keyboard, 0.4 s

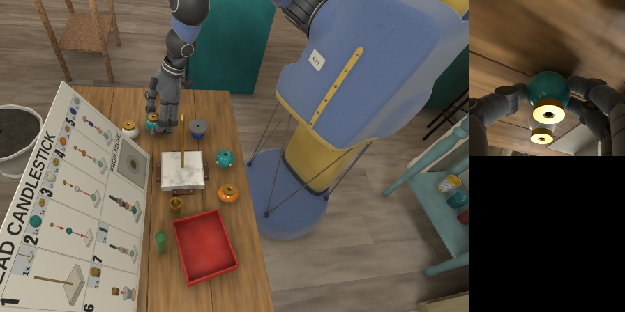R -151 631 590, -29 94 -19, 55 0 -84, 46, tips 0 -34 176, 15 35 178, -15 34 178. Camera 663, 12 79 60, 99 -16 0

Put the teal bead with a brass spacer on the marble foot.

> r16 s2 x15 thumb 0 1 0 index 0 -1 0 middle 0 -1 0
